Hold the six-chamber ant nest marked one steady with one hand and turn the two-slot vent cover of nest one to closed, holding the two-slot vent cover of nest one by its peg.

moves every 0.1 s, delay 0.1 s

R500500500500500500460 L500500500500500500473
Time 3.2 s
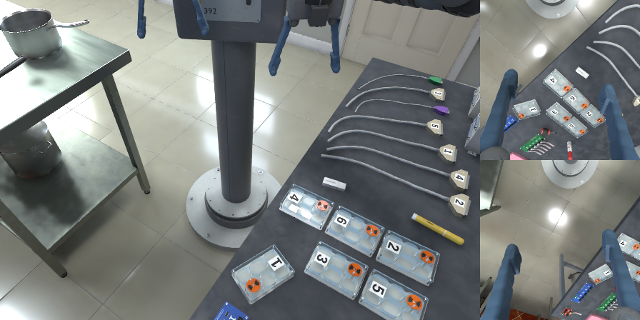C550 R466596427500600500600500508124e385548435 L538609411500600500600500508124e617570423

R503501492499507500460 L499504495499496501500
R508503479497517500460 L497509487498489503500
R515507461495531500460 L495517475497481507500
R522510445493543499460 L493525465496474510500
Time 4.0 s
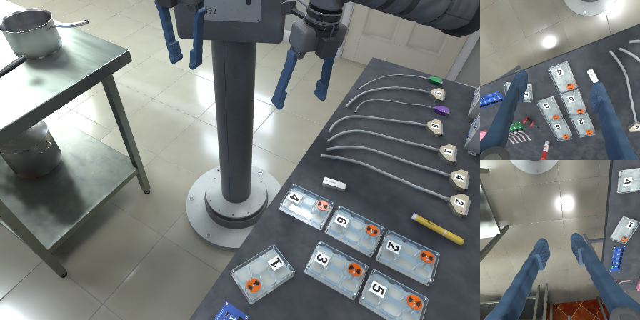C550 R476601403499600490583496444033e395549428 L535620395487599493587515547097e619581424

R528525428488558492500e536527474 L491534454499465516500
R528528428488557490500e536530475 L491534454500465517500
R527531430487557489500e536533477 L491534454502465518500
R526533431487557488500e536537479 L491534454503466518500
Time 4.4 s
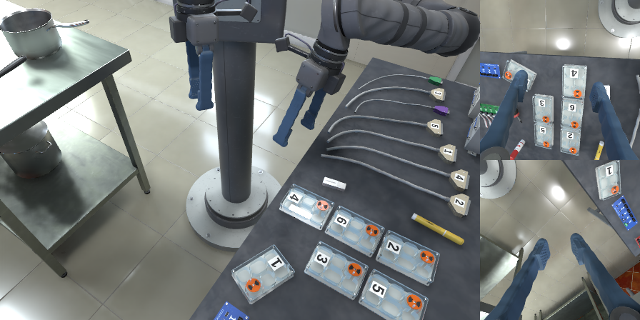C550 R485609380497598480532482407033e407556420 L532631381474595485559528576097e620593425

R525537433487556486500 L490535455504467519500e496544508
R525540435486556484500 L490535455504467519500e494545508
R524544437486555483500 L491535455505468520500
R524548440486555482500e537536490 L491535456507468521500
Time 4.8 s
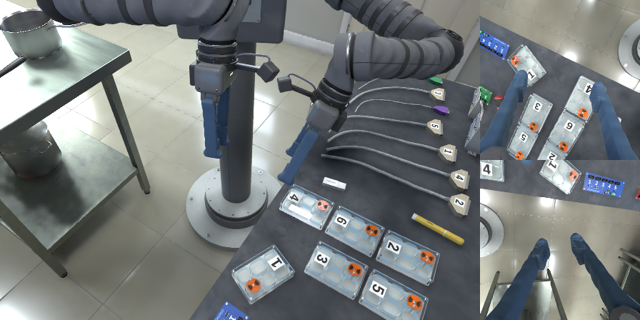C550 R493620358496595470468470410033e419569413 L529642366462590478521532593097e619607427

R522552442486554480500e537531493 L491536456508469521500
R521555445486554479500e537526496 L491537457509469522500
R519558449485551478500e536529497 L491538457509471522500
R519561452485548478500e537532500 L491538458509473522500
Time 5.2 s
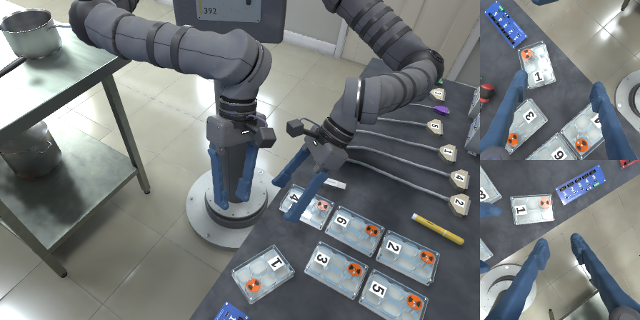C550 R500637339494592460417473451033e432579410 L526653352450582471481522596097e615620429

R517561457486542479500e536534502 L492537461508476521500
R515559463487536481500e536533504 L492536464507480519500
R512553470488528484500e532531505 L493532469505484517500
R510546476490521488500 L494528474504488514500
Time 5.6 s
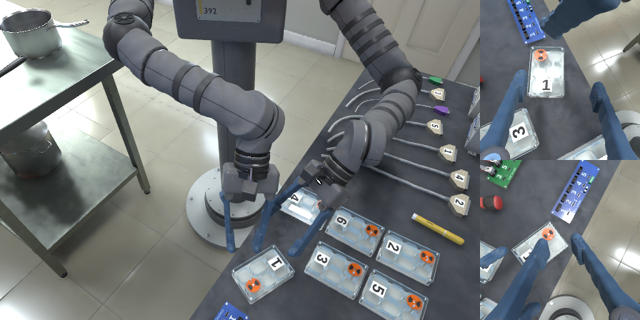C550 R506657326492587451401490498033e445590411 L524665339441573465454505589097e607633431

R507537482492514491500 L496522480502492510500
R505529487 L497517485500496507500
R503519492496503498500 L498511490
hold
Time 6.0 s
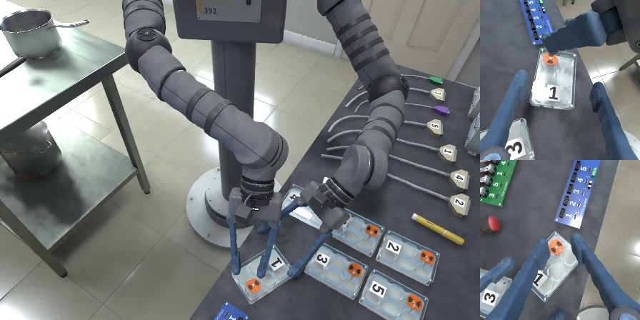C550 R508669320492584446401500514033e454598413 L523672333436566462447497585097e601639432

hold
hold
R500501500
hold
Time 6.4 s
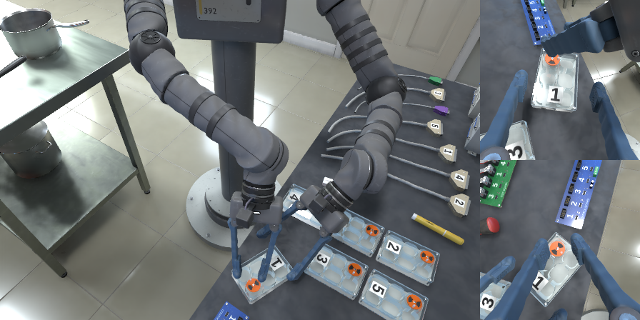C550 R509670319492583444401500514033e455600413 L522674332435566461447497585097e600640432

hold
L500501500
R501503499 L500508499
R501505499 L500516498
R501508499 L500523498
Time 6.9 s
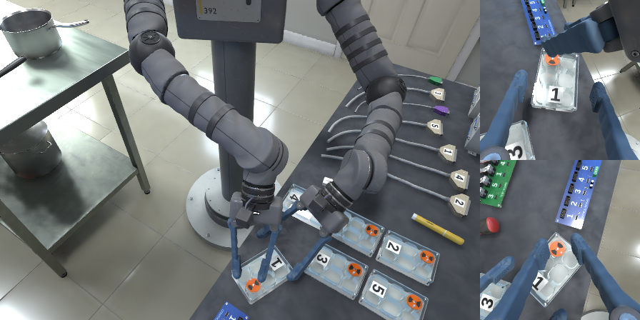C550 R508671319492583444401500514033e455600413 L522674332435566461447498585097e600641432

R500509499 L500525499
R500508500 L500522500
R500506500 L500517500
L500511500499500500500
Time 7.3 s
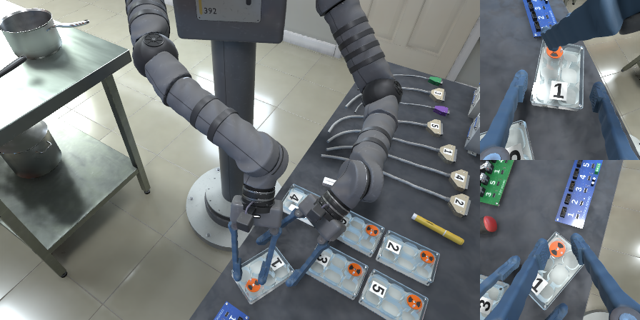C550 R509673319492583444401500514033e457602414 L522682331435566461447497585097e598643433

hold
hold
L500500500500500500473
hold
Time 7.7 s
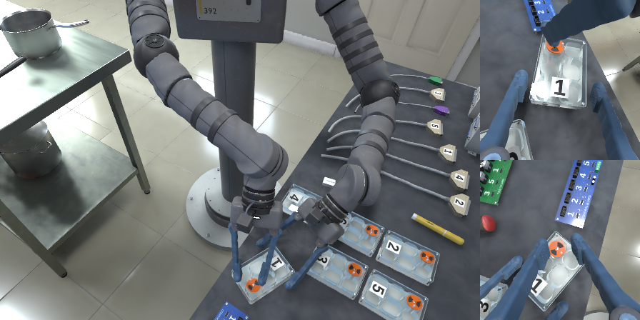C550 R509674319492583444401500514033e457603414 L522684331435565461447498585097e598644434

hold
hold
hold
hold
hold
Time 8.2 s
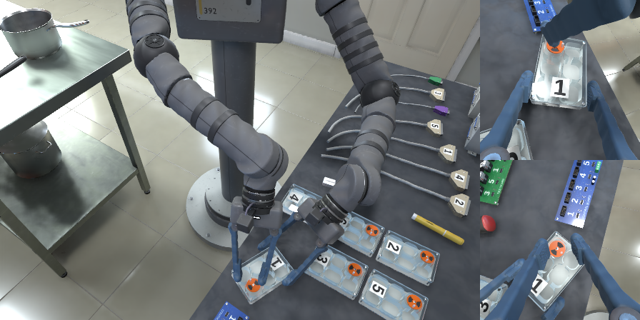C550 R509674319492583444401500514033e457603414 L522684331435565461447498585080e598644434

hold
R500505500500500500476
R500510500 L500501500
R500514500500499500500
R500514500
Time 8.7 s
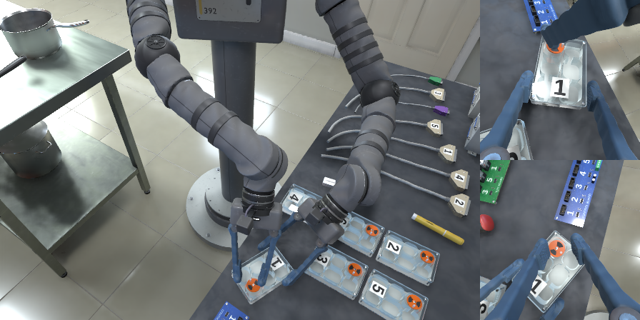C550 R509676319492583444401500514030e458603414 L522684331435565461447498585080e598644434

R500512500
R500510500
R501507500
R500505500
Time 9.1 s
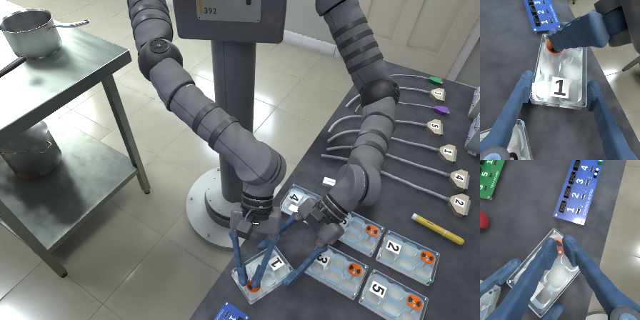C550 R509680319492583444401500513009e459606415 L522684331435565461447498585080e598644434

R500503500
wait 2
R500502500500500500491
hold
R500501500
hold
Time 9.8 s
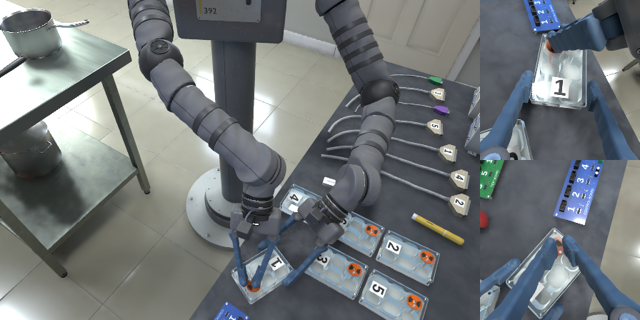C550 R509680319493582444401500513009e459606416 L522684331435565461447498585080e598644434

hold
hold
hold
R499501499500494500500 L501501500
R499501498500488500500
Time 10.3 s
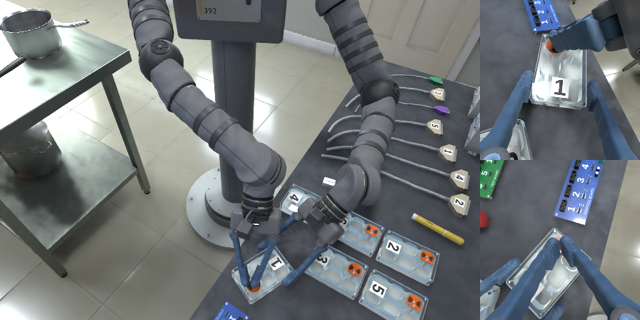C550 R509680319493582444401500513002e459606416 L522684331435565461447498585080e598644434

R498501497500483500500
R498501496500481500500
R498501495500480500500 L501501501
R498501495500480500500
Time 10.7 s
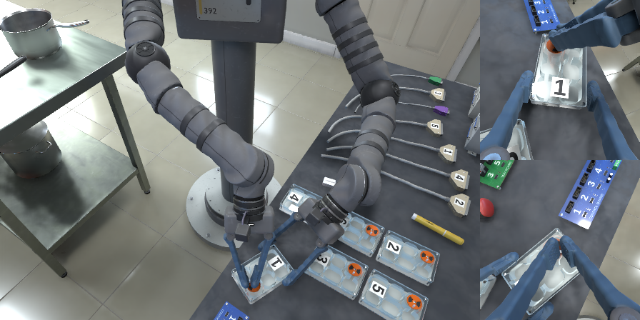C550 R509680318503583444400500495002e452607414 L522684331435565461447498585080e598644434

R499501495500480500500
R499501495500480500500
R500501495500480501500 L500501501
R500501495499480501500
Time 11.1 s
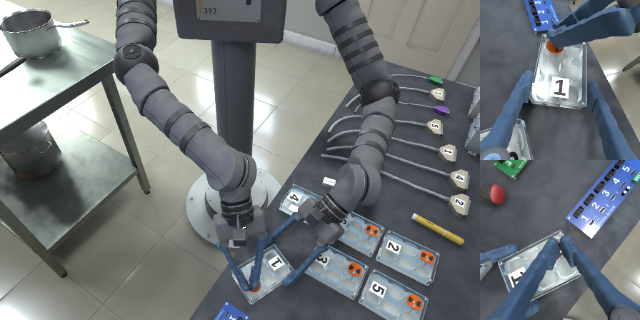C550 R509680317516583446404501472002e445608413 L523684331435565461447498585080e598644434

R501501496499480500500
R501501496499480500500
R502501496500480500500 L499501501
R502501496499480500500
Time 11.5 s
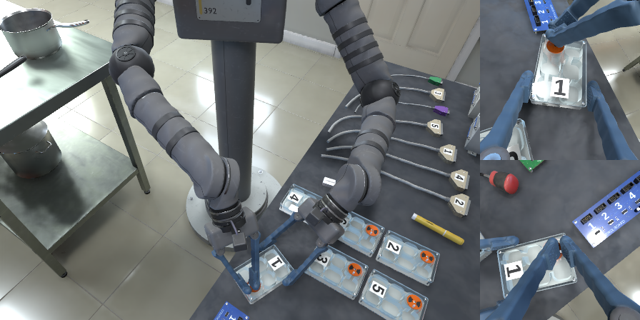C550 R509680316528583451413501451002e442609413 L523684331435565461447498585080e598644434

R503501496499480500500
R503501497499481501500
R503501497499486501500
hold
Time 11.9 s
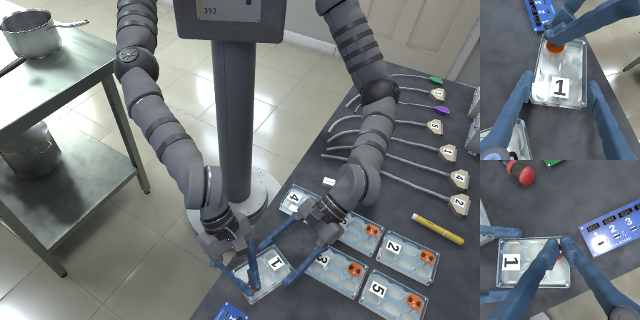C550 R510680316538583458425500433002e445610414 L523684331435565460446498584080e598644434

hold
L498501502
R500501499
hold
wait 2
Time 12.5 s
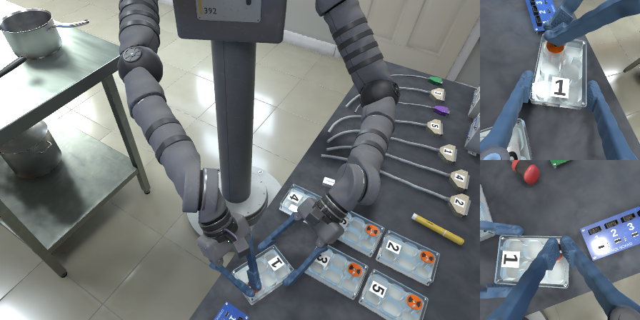C550 R511680315539583460428500430002e447609414 L523684331436565460446498584080e598644434

R500500499500500500510 L499501501
R500499499500500500503 L499501501500502500517
R500498499
hold
L500501500
hold
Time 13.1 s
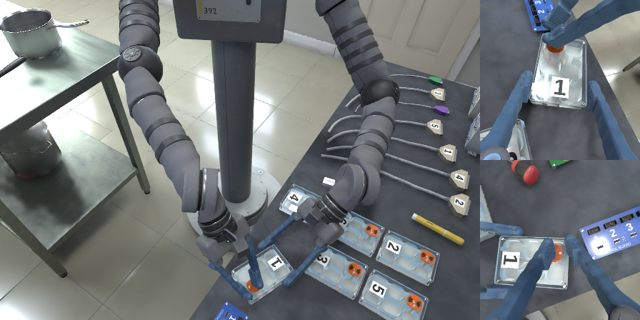C550 R510680315539583460428500430016e447609414 L522685332435566461447498585089e598644434

hold
hold
R500496500
R499491501500500500504 L500499500
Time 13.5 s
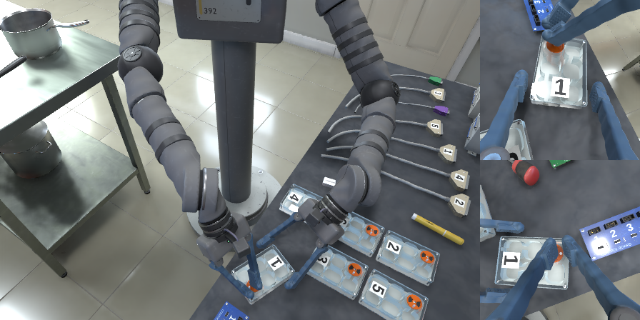C550 R511680315539583460428500430008e447609414 L522685331435565461447498585097e598644434

R495483502 L500495500
R490476503500500500526 L500489500
R483467505 L503476501
R478461508 L508464502e512489498
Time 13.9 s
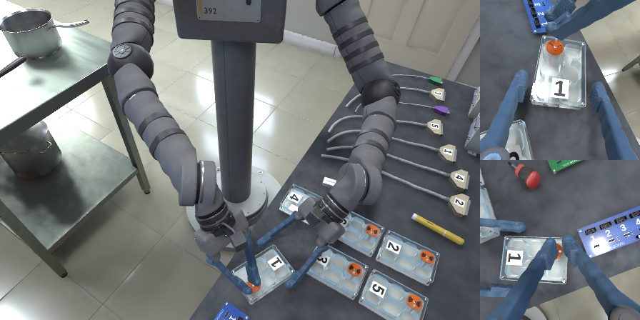C550 R509674316539583459428499430015e442607413 L522682331435565461447498585097e598643433

R474458510 L519453503
R474458510 L529448504
R478463508 L532451504
R483471507 L528459504
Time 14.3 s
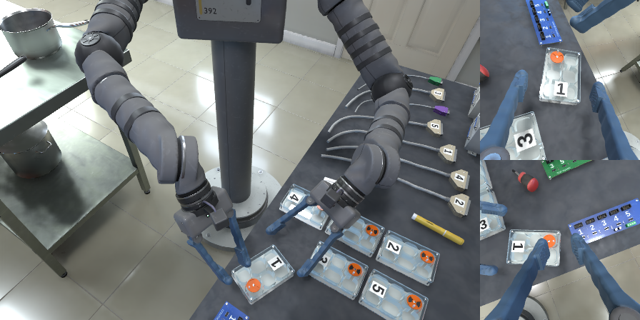C550 R501661319539583459428499430034e427600412 L529668332435565461447498585097e604639433

R489482504 L518474503
hold
hold
hold
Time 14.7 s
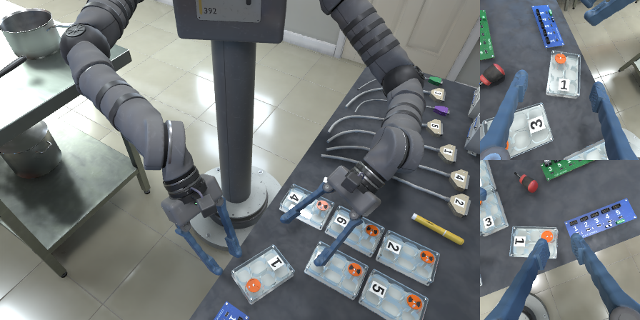C550 R497655320539583460428500430034e421596412 L535659333435565461447498585097e610633434

hold
hold
L500500500
hold
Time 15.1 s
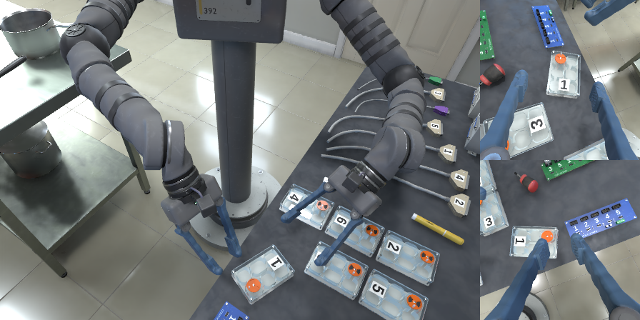C550 R497655320539583460429500430034e421596412 L535659333435565461447498585097e610633434

hold
hold
hold
hold
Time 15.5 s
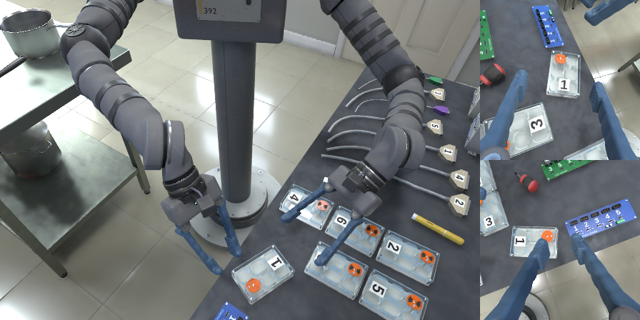C550 R497655320539583460429500430034e421596412 L535659333435565461447498585097e610633434

done
